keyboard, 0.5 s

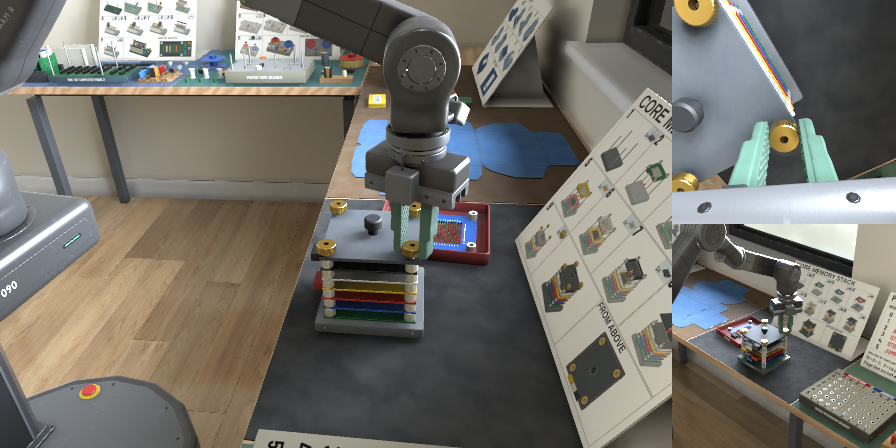R 81 359 562, 0 100 0, 83 0 -56, 23. Base. Camera 1241, -2 50 86, 100 4 0

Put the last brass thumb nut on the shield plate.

> e46 x23
